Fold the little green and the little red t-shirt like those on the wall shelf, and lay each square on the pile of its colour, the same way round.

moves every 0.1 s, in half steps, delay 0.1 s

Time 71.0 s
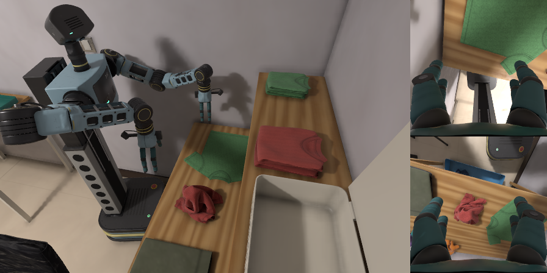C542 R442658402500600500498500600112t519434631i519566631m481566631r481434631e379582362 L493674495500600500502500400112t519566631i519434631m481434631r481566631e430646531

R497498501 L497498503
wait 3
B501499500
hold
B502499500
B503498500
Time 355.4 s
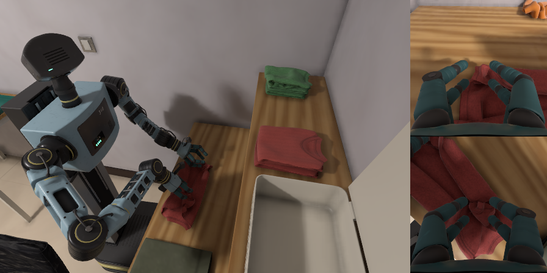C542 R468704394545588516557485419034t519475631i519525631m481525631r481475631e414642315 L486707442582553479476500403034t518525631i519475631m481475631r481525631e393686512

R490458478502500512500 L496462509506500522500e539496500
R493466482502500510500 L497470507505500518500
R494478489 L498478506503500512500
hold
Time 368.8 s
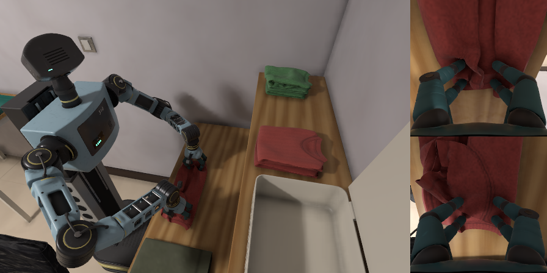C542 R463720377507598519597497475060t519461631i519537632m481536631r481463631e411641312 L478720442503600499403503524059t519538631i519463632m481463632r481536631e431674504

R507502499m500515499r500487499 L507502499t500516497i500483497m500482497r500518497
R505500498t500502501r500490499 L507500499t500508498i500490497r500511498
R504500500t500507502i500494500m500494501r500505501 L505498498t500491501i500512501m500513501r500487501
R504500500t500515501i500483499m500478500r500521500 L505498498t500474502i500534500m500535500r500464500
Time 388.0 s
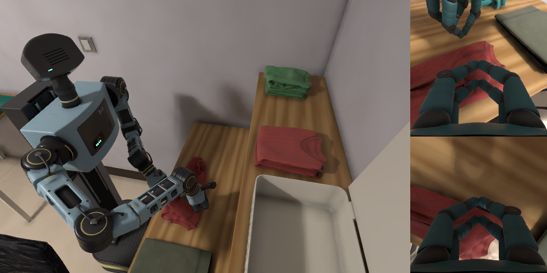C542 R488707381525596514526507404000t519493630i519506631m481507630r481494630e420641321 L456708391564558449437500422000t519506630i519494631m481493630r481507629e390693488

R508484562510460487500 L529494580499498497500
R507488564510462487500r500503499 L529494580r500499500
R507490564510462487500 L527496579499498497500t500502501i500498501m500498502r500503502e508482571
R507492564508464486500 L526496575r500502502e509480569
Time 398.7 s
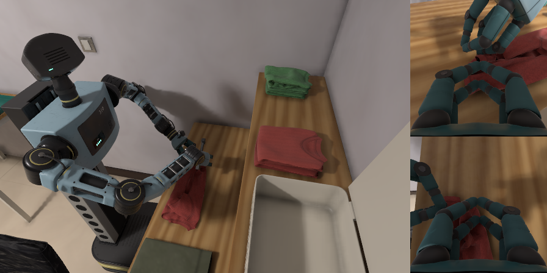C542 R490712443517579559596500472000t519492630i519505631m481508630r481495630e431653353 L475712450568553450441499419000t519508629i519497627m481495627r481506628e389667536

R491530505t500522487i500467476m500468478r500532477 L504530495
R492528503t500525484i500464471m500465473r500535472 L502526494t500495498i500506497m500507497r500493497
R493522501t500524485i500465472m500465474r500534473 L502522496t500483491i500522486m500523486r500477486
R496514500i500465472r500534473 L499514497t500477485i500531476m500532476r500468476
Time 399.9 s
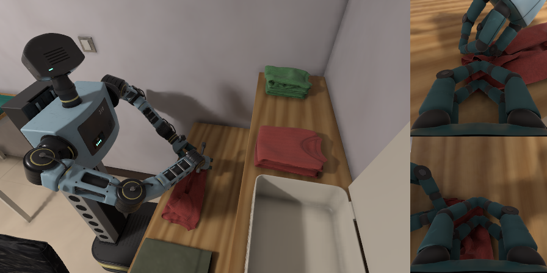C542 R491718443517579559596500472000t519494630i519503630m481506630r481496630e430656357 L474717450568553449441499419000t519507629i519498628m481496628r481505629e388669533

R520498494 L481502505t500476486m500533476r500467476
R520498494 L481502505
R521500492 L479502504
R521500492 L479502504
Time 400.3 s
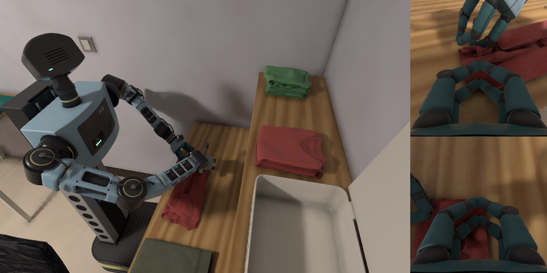C542 R495718442517579559596500472000t519494630i519503630m481506630r481496630e431656359 L472717451568553449441500419000t519507629i519497628m481496629r481505629e385669534

R520500494 L481502503
R518498495 L483502504
R516500494 L484502502e492494503
R513498495 L486502503e495496502
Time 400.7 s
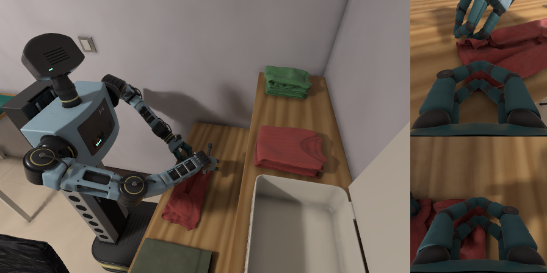C542 R498718441517579559596500472000t519494630i519503630m481506630r481496630e431655362 L469717451568553449441500419000t519507629i519497628m481496629r481505629e383668534

Le497496503
R505498498 L493502501
hold
hold
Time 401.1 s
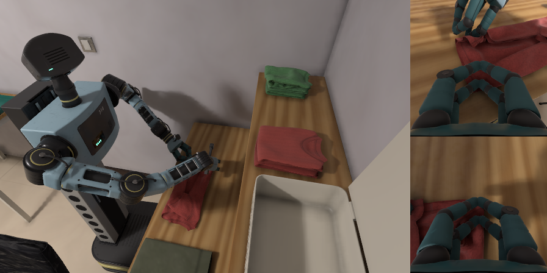C542 R500718441517579559596500472000t519494630i519503630m481506630r481496630e431655364 L468717452568552449441500419000t519507629i519497628m481496629r481505629e382667535

hold
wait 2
R498492499e502492501 L498496499e503494499
R498478499e502478501 L498480499e503480499
R498460499e502462501 L498462499e502464501
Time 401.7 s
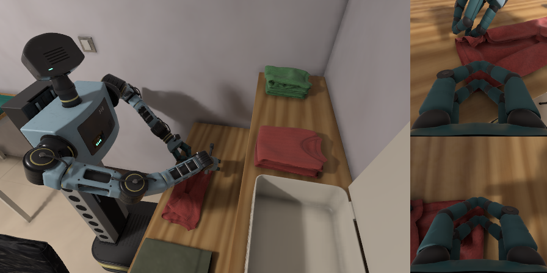C542 R500717441517579559596500472000t519494630i519503630m481506630r481496630e431654363 L468717452568553449441499419000t519507629i519497628m481496629r481505629e382666535

R496444498e501450498 L496444498e503450503
R497438497e502444496 L496438498e503444503
R497440497e500446500 L496442498e502446501
R497454497e499450508 L498454499e500452496
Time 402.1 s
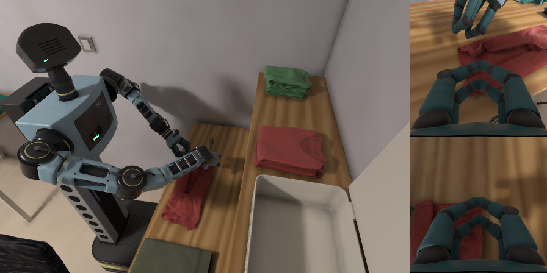C542 R500707441517579559596500472000t519494630i519503630m481506630r481496630e432645363 L468707452568553450441499419000t519507629i519497628m481496629r481505629e382657535

Rt500521488i500469477m500470479r500530478 Le500468496
Rt500515492i500477484m500478486r500522485 Lt500480488i500528480m500529479r500470479
Rt500508496i500486491m500487493r500513492 Lt500486492i500520487m500521486r500478486
Rt500501499i500496497m500497498r500503498 Lt500492496i500511494m500512493r500487493
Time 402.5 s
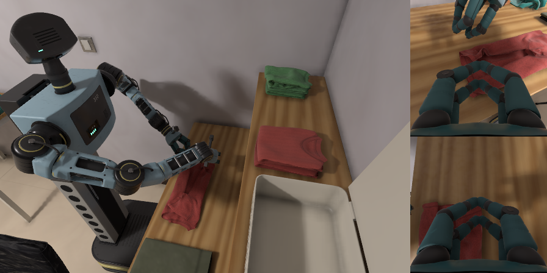C542 R500704441517579559596500472000t519493630i519505630m481507630r481495630e431641363 L468704452568553449441499419000t519508630i519497628m481495629r481506629e382653535

Rt500499500i500498498m500499499r500501499 Lt500499499i500501499m500502498r500497498
Ri500498499m500499499 Lt500501501i500498501m500499500r500501500
hold
Rt500499500i500500499m500501500r500499500 L498498499502498501500t500502500i500497501m500498500r500502500
R497500501498504499500t500492501i500509501m500508501r500491501 L499500497t500508500i500489501m500491501r500509501
R497500501497510501500t500485501i500518501m500515501r500483501 L499502497503496503500t500514501i500483502m500484502r500516502
R497502503497516503500t500485501i500518501m500516501r500482501 L500502496506494507500t500513501i500483501m500484501r500516501
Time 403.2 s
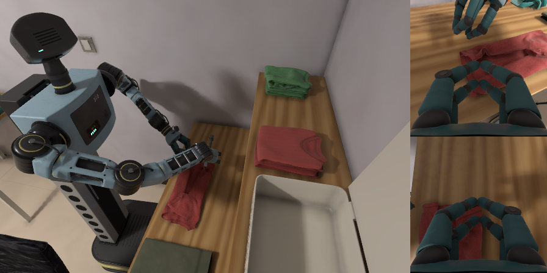C542 R500704441518579559596500471006t519487631i519509631m481512630r481490631e431641363 L468704452568553450441500419008t519514630i519489630m481489630r481512630e382654534

R495504502497522503500t500491500m500510500r500488500 L500504496507490509500r500510500
R494504504494528504500t500497500r500495500 L502506494508488512500t500503500i500495500m500495500
R494506504492534503500i500502500m500501500 L502508496509486515500i500499500m500499500r500501500
R496506505491536505500t500501500i500499500 L502506494510486517500t500499500
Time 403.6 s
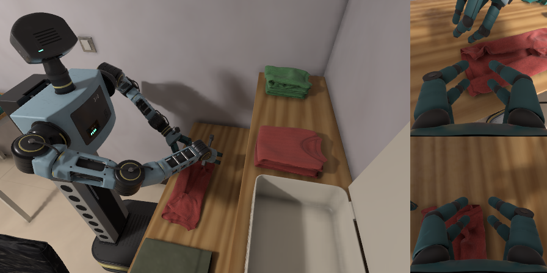C542 R499705442524581554591501458032t519476631i519524631m481524631r481476631e432640362 L469705451568559456446499416032t519524631i519476631m481476631r481524631e383657532

R495506507491538505500i500499500r500501500 L501508494511486520500r500499500e525520483
R495506507491540505500m500499500 L502508494511486520500m500501500e527524479
R493506506493538506500 L502508494510486517500i500501500e524524475
R494508504494536504500t500501500i500499500r500501500 L502508496511486516500t500499500m500501500r500499500e520526474
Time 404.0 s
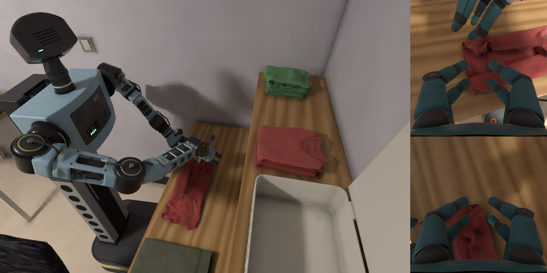C542 R499707443532584543579501439031t519476631i519524631m481524631r481477631e433638365 L469707451564569466454499411031t519523631i519476631m481476631r481524631e387661529

R495506502494534504500m500499500 L502506496509486515500
R494504504494530504500 L502506496509488515500
R495502502495524502500 L500506496506490511500
R496502500495516502500 L499504497505494509500
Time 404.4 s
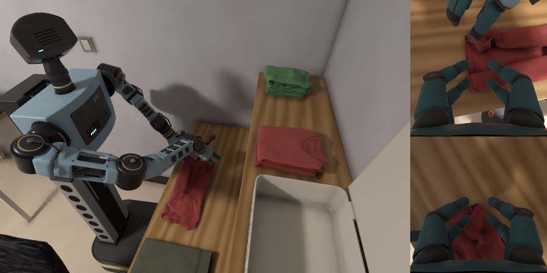C542 R499708443537587534566501425029t519477631i519523631m481523631r481477631e433637368 L470709451560576474461500408029t519522631i519477631m481477631r481523631e389664525

R496502500497510501500 L499502497
hold
R498500499
hold
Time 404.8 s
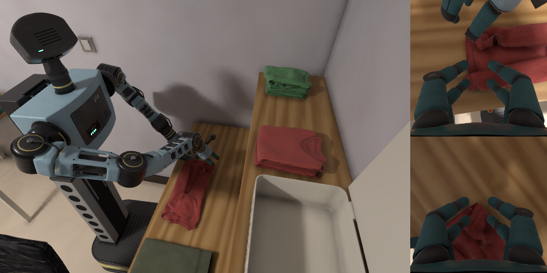C542 R499709444538587530562500421029t519477631i519523631m481523631r481477631e433637369 L470709451558578477462500407029t519522631i519477631m481477631r481523631e390665524

hold
hold
R498504499 L499504497
R497510501 L497510497
R497522503 L498520495
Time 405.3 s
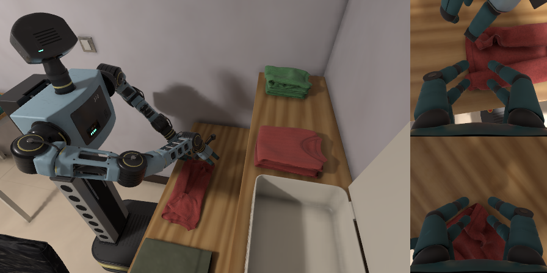C542 R499709444538587530562500421029t519477631i519523631m481523631r481477631e433637370 L470710451558578477462500407029t519522631i519477631m481477631r481523631e390665523

R497530507 L496526494
R497536507 L498532495
R497538507 L499532493
R498532506 L499528493
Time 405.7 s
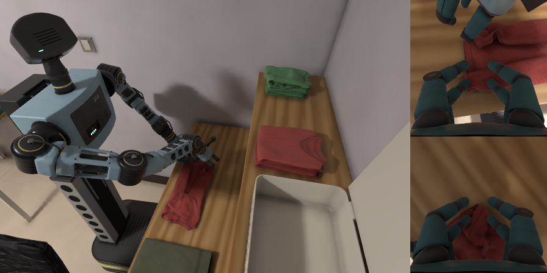C542 R499714445538587530562500421029t519477631i519523631m481523631r481477631e431640374 L470715450558578476462500407029t519522631i519477631m481477631r481523631e389667521

R498524504 L498520495
R499514502 L497512497
R498506499t500505500i500495500m500495500r500505500 L497506497t500494500i500504500m500504500r500495500
R494502499 L498504495
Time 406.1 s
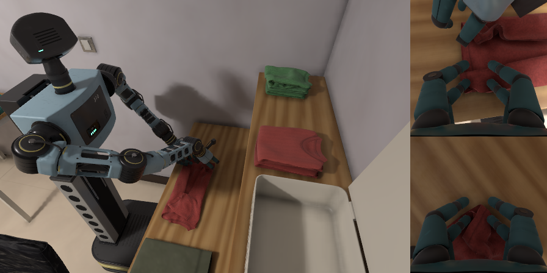C542 R499719446538587530562500421029t519477631i519523631m481523631r481477631e430642377 L470718449559578476462500407029t519522631i519477631m481477631r481522631e389668520

R493500497t500505500i500495500r500505500 L497502492t500494500i500504500m500505500r500495500
R493500497t500505500i500495500m500495500r500505500 L497502492t500494500i500504500m500505500r500495500
R493500497t500505500i500495500m500495500r500505500 L497502492t500494500i500504500m500505500r500495500
Rt500505500i500495500m500495500r500505500 L496502494t500494500i500504500m500505500r500495500
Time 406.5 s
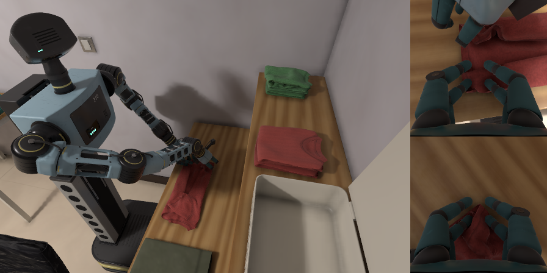C542 R498719446538587530562500421016t519484631i519516631m481517631r481483631e430642376 L470718448558578476462500407016t519514631i519482631m481481631r481518631e389668519

R493500497t500505500i500495500m500495500r500505500 L496502494t500494500i500504500m500505500r500495500
Rt500505500i500495500m500495500r500505500 L497502492t500494500i500504500m500505500r500495500
R493500497t500505500i500495500m500495500r500505500 L497504492t500494500i500504500m500506500r500495500
Rt500505500i500495500m500495500r500505500 L497504492t500494500i500504501m500506500r500495500
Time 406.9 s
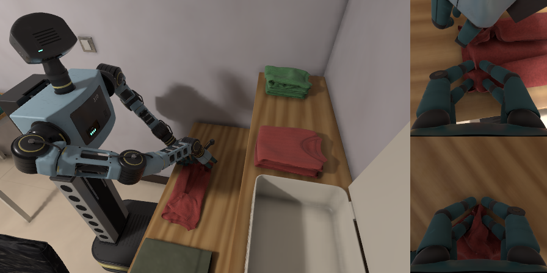C542 R497719446538587530562500421004t519490631i519511631m481512631r481488631e430642375 L469718447558578476462500407004t519507631i519487631m481484632r481513631e389669519

R493500497t500505500i500495500m500495500r500506500 L497504492t500494500i500504501m500506500r500495500
Rt500505500i500495500m500494500r500506500 L496504494i500505500m500504499r500494500
R495502496t500506500i500494500m500494500r500506500 L496504494i500507500m500502499r500494500
R497502497i500493499m500492499r500507499 Lt500498499i500508499r500493500
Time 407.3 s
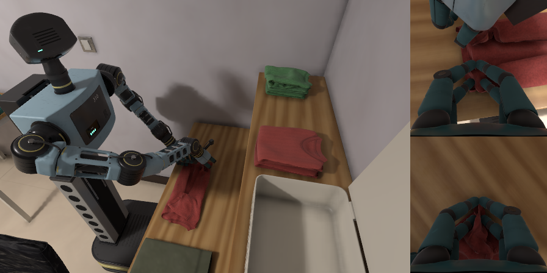C542 R496718446538587530562500421000t519495632i519508632m481510632r481491632e430642374 L469718446559578477462501407000t519502632i519489632m481485632r481510632e388669518

Rt500505498i500492497m500492497r500508497 Li500509499r500493499
Rt500514492i500478488m500478489r500522489 Li500510498r500492499
R499502497t500523486i500466477m500466478r500534478 L500504500t500493496i500510495m500510496r500492496
R498498495t500529480i500459467m500458467r500542467 L499498497t500485492i500522488m500523490r500480489
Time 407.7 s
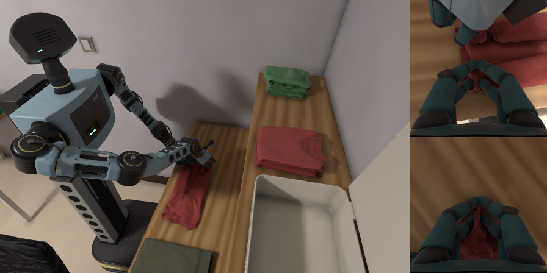C542 R496718445538587530562500421000t519497632i519507633m481509633r481492633e430642374 L469718446559578476462500407000t519504633i519492633m481484632r481506632e388669518

R497490492i500459467 L499492497t500476485i500534476m500535480r500469478e506500501
R496478489 L499480493t500472480i500541468m500540473r500463470e508500501
R495468487 L496470489e509500500
R495460487 L495462487i500540468e508500497
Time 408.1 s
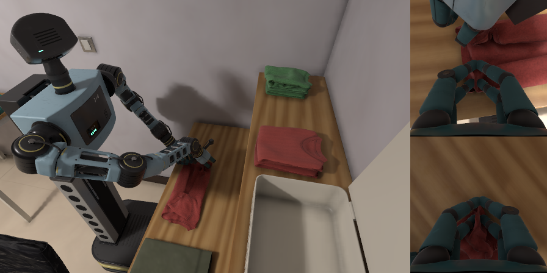C542 R496716444538587530562500421000t519498631i519507633m481508633r481492633e431640370 L469715445558578476462500407000t519502631i519493633m481487631r481504631e389669518

R494460484 L494460489e508500497
R495466487 L496466489e508502497
R496474489 L497474492e506502496
Le504502495
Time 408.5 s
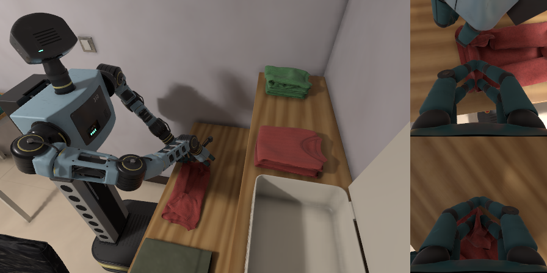C542 R495710442539587530562500421000t519498631i519507633m481508633r481492633e433638366 L468710444558578476462500407000t519501631i519493633m481487631r481504631e390669518

hold
hold
hold
L498498499
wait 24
R496490494502500501500 L496492494
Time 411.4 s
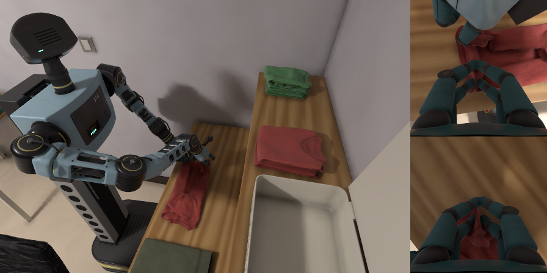C542 R495709442538587530562500421000t519498631i519507633m481508633r481492633e433637365 L468709443558578476462500407000t519501631i519493633m481487631r481504631e390669517

R495482487504500502500 L495484487501498498500
R492470473507500503500 L492472477499498497500
R491462461511498505500 L490464467498500495500
R488454451514498508500 L487456459
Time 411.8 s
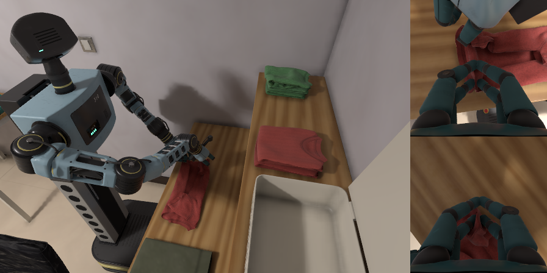C542 R494705438537587533562503421000t519498631i519507633m481508633r481492633e433636359 L467705441559577476463500407000t519501631i519493633m481487631r481504631e390671515

R488450447516498509500 L486452452498500495500
R487452444514498508500 L485456450498500495500e513518460
R488458442512498507500 L486462448e514518458
R486468442510498507500 L486470448e515518456
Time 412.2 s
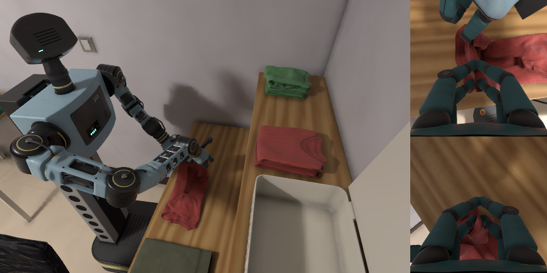C542 R493698430533585540562512423000t519498631i519507633m481508633r481492633e432633346 L466698432562575476463501407000t519501631i519493633m481487631r481504631e392674509

R486476442509498504500 L486478448499500497500
R485480439507500503500 L486482446
R483482438506500502500 L485484443499500497500
R484486436505500504500 L482484440499500497500
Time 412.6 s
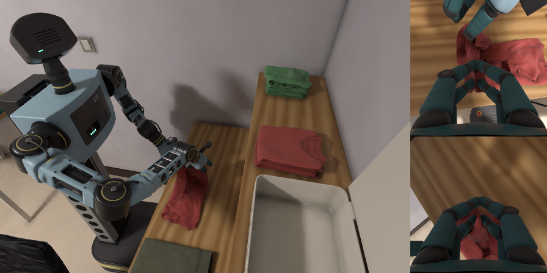C542 R490694420531584544562517424000t519498631i519507633m481508633r481492633e428632335 L464695424563574476463501407000t519501631i519493633m481487631r481504631e393677500

R484488436505498504500 L482488440
R485490435505498504500 L482490440e509510449
R484494436505500504500 L484494441e510508452
R483498438505500504500 L483498443e509506454
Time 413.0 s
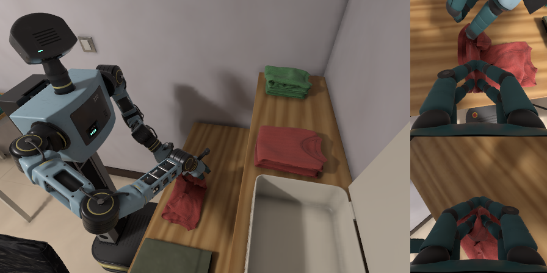C542 R488692409529583547562520424000t519498631i519507633m481508633r481492633e423631326 L461693413563574476463501407000t519501631i519493633m481487631r481504631e394679491

R483504438505500504500 L483502443
R483508438505502504500 L483508443
R483514438505502504500 L483512443
R484518441504502506500 L483516445
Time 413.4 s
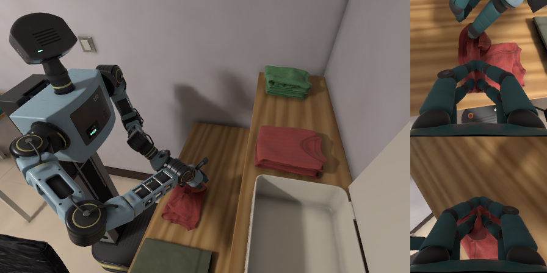C542 R486693398528583549561524425000t519498631i519507633m481508633r481492633e417631319 L459694403563574476463501407000t519501631i519493633m481487631r481504631e395679483

R485522443504502506500 L484520447
R487522449504502506500 L486522452
R487524455504502506500 L488522458
R487526459 L487524464e503500477
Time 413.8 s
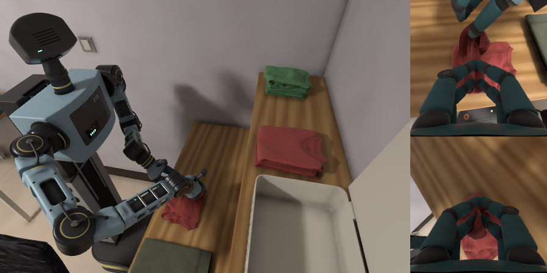C542 R483697389526582551559528425000t519498631i519507633m481508633r481492633e412632315 L457698395563574476463501407000t519501631i519492633m481487631r481504631e394679476

R490528463503502503500 L488526467e504498480
R491530466503502503500 L489528469
R490534467503502503500 L491530470
R489536469503502503500 L490532472
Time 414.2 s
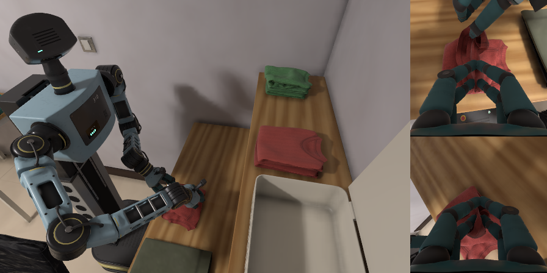C542 R482703383525582552558531424000t519498631i519507633m481508633r481492633e409633313 L455703389563574476463501407000t519501631i519492633m481487631r481504631e395679472

R490536472 L491534476
R493532475501502503500 L492532479499500502500
R494530480501502503500 L492528483
R496524485 L495522487
